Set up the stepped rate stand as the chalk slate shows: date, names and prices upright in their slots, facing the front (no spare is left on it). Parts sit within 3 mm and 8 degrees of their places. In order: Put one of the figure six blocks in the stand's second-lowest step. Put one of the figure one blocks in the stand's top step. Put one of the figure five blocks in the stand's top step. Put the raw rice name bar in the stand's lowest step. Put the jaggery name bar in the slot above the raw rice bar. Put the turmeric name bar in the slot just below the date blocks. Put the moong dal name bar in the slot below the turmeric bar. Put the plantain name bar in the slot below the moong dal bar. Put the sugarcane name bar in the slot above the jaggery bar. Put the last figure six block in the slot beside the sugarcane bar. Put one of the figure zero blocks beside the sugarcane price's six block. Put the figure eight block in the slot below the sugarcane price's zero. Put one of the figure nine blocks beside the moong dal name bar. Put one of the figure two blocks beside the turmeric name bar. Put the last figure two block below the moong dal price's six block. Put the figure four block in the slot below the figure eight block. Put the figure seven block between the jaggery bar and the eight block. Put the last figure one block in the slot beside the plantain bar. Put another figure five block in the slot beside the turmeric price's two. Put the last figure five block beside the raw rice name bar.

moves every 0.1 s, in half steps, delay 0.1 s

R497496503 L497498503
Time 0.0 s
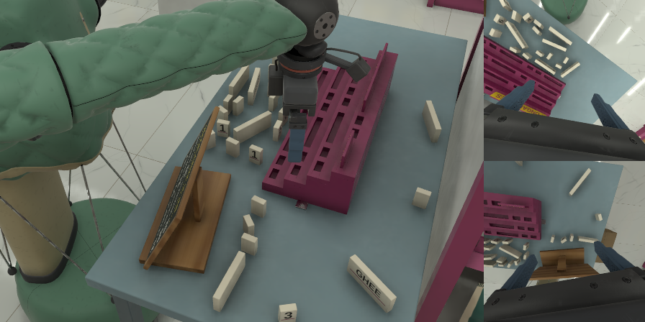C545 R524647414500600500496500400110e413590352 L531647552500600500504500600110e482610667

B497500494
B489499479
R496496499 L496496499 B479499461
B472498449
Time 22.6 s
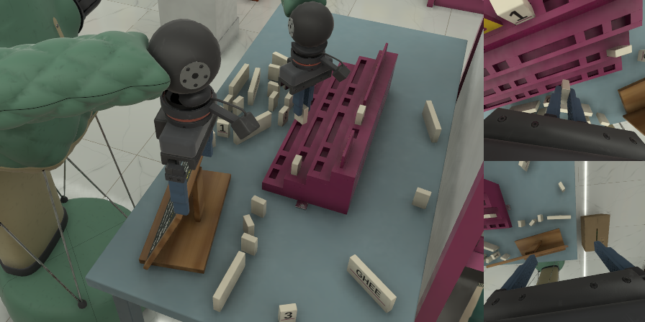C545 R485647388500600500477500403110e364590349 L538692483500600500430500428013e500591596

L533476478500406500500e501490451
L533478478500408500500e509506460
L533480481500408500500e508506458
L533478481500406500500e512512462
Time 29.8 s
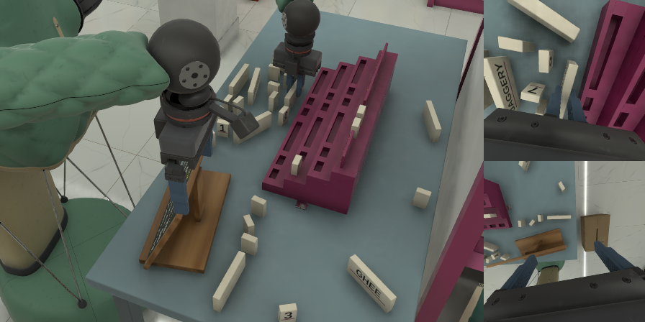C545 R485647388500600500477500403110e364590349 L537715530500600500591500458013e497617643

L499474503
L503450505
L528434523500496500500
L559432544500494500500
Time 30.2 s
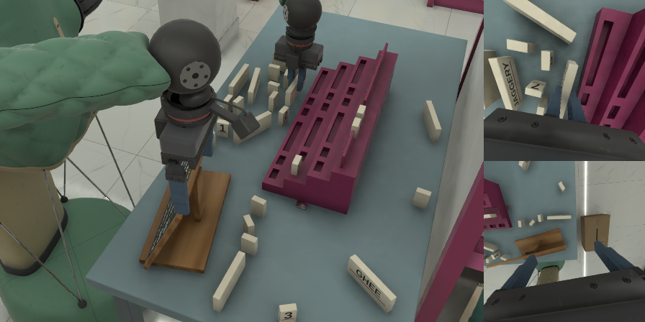C545 R485647388500600500477500403110e364591349 L539707532500600500591500458013e495615645

L578458556500492500500
L577494554500492500500e503514505
L552520537
L524526516
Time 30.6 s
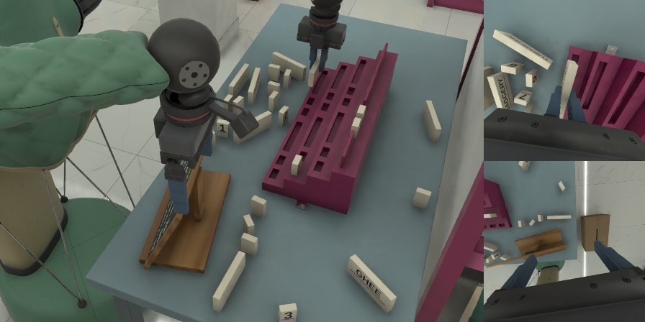C545 R486647388500600500477500403110e364591349 L554704541499600500593500463013e494617648

L503518505
hold
hold
hold
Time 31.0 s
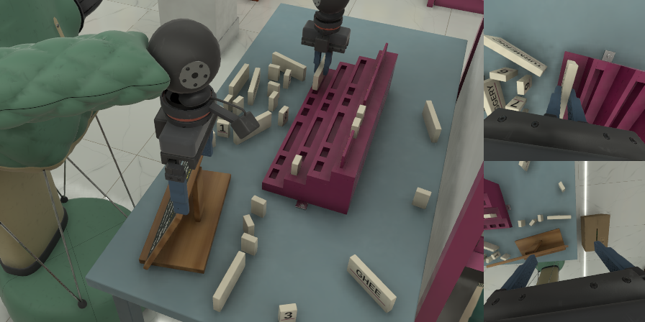C545 R485647388500600500477500403110e364591349 L555706542500600500593500463013e494618649

L500502500
L499508498
L497514499
L497516499e516528495
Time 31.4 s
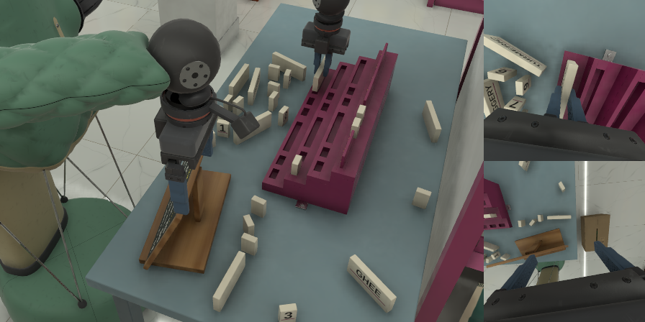C545 R485647388500600500477500403110e364591349 L555708542500600500593500463013e495619648

L498518501e518538499
L498518504e516538500
L498508504e511522498
hold
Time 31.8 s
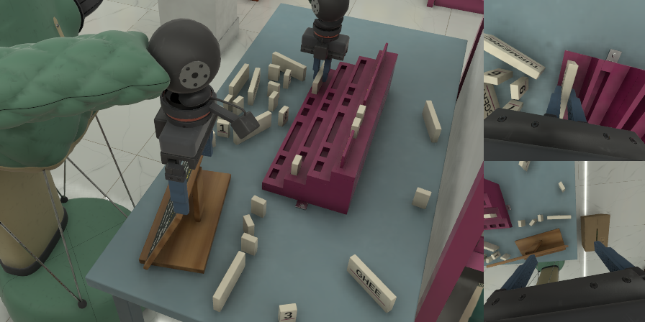C545 R486647388500600500477500403110e364591349 L555712542500600500593500463013e496625650

L498496501
hold
L498498501500500500514
hold
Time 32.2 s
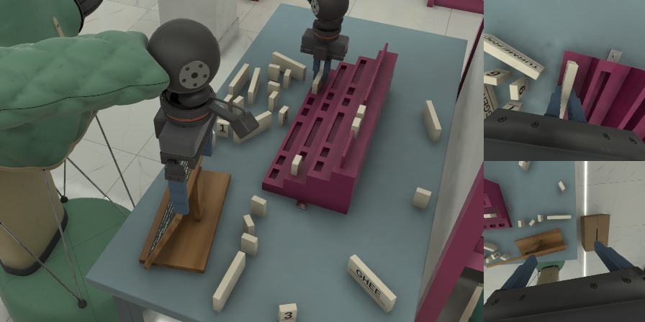C545 R485647388500600500477500403110e364591348 L555712541500600500593500463013e496625650

hold
hold
L498494501
L498474501
L494452501500504500500
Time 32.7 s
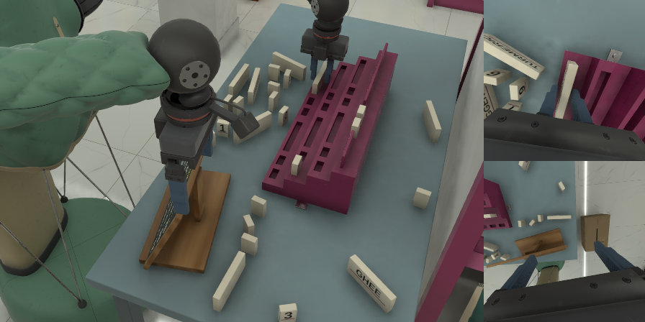C545 R485647388500600500477500403110e364591349 L555712541500600500593500463027e496624650

L469446500500530500500
L445454498500560500503
L441472498500584500500e492504514
L452488498500590500500e498508508
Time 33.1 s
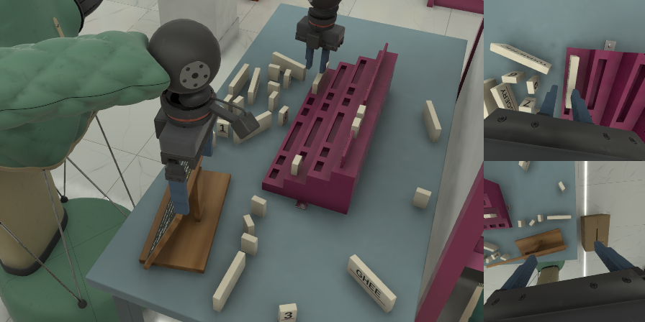C545 R485647388500600500477500403110e364591349 L548702541500600500578500438030e493623653

L459494497500594500500e501514506
L459496497500596500500e502518508
L457496498500594500500e503518505
L457496498500596500500e503516505
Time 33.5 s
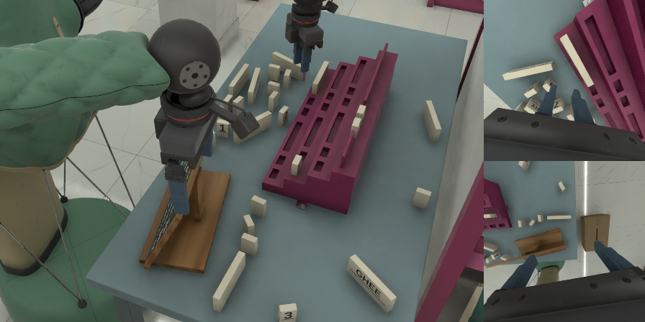C545 R486647388500600500477500403110e364590349 L539701540500600500522500403030e492625656

L458496500500598500500e503516505
L459494497500596500500e503516505
L457496498500596500500e504516502
L457496498500596500500e504516502
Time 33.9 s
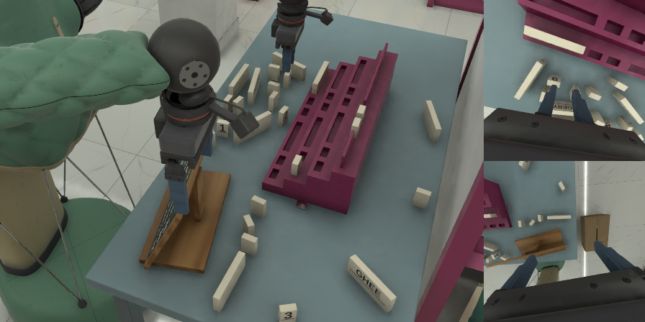C545 R485647388500600500477500403110e364591349 L530701539501600500455500411030e491628659

L458496500500596500500e503512501
L460496498500596500500
L457496498500596500500
L454496497500594500500e504514500
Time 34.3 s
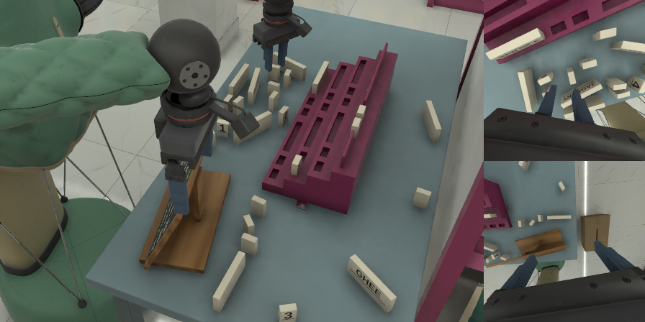C545 R485647388500600500477500403110e364590349 L522700538501600500408501460030e491631660

L450500497501586502500e504510500
L450506497501568502500e506510499
L461518497500544500500e508514498
L478524499e509514495
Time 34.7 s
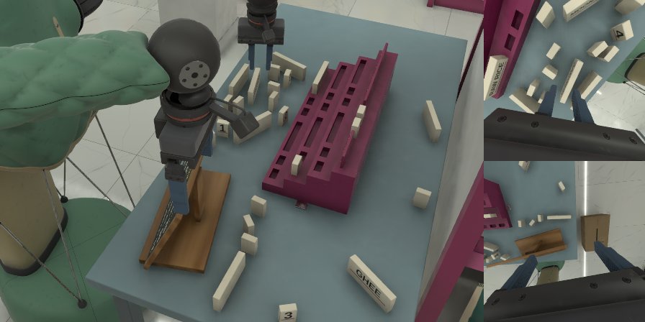C545 R485647388500600500477500403110e365590349 L512701538500600500401500515030e491632661

L491518501498504501500e507512496
L497506502
hold
hold
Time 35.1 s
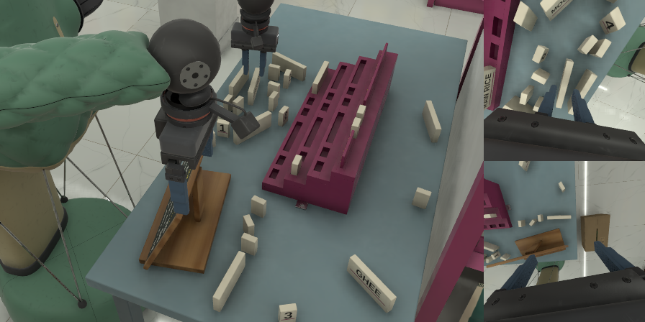C545 R486647388500600500477500403110e365590349 L511705537500600500402500519030e491634661

L501510502500500500500
L503524501
L501536502
L499538503
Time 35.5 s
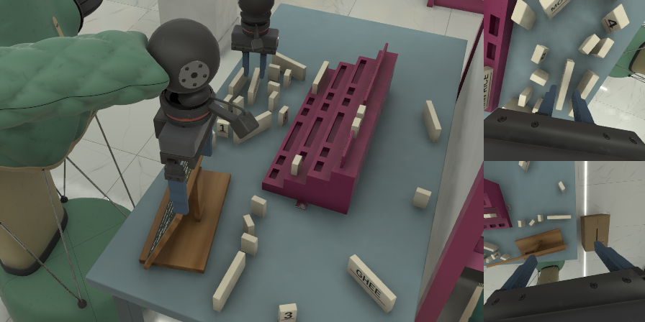C545 R485647388500600500477500403110e365590349 L511708537500600500402500519030e492636661

L498534504
L497524502500502500470
L498512501
hold
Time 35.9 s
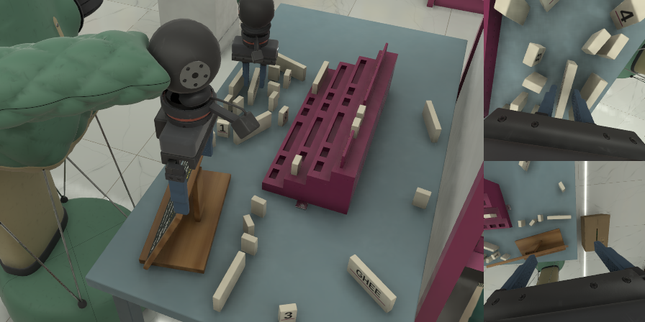C545 R485647388500600500477500403110e364590349 L511715538500600500402500520030e493639661

hold
hold
hold
L498492501
L498472501e500486493
